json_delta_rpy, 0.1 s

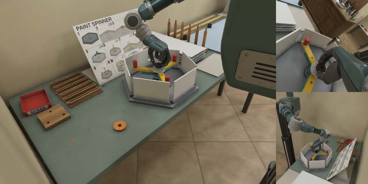R 444 -306 104, 0 1 -100, -93 -38 0, 25, tips 13 27 123, 24 64 124, 6 69 125, -10 43 56, -22 42 51. Base. Camera 59 376 529, 48 -64 -60, -82 -57 -5

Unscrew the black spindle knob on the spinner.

{"arm": {"position": {"x": 0.4, "y": -0.4, "z": 0.0}, "grip": 0.11, "thumb": {"thumb_x": 1.8, "thumb_y": -2.7, "thumb_z": 1.7}, "index": {"index_x": 0.0, "index_y": 1.7, "index_z": 0.9}, "middle": {"middle_x": -0.1, "middle_y": 2.3, "middle_z": 0.5}}}
